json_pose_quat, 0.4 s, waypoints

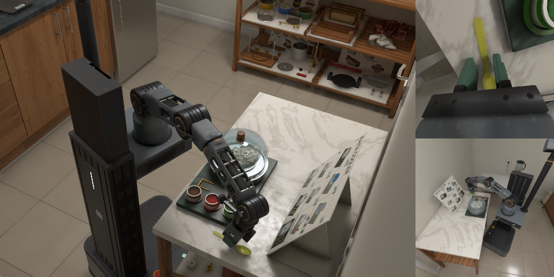R -52 -560 30, -7 30 -95, 99 16 -2, 30. Base. Camera -742 -1157 1222, 52 55 -65, 74 -68 2
{"arm": {"position": [-0.052, -0.560, 0.030], "rotation": [0.125, -0.643, -0.750, -0.091], "gripper": 0.030}, "base": [0.000, 0.000, 0.000]}

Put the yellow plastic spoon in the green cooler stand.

{"arm": {"position": [-0.052, -0.560, 0.018]}}
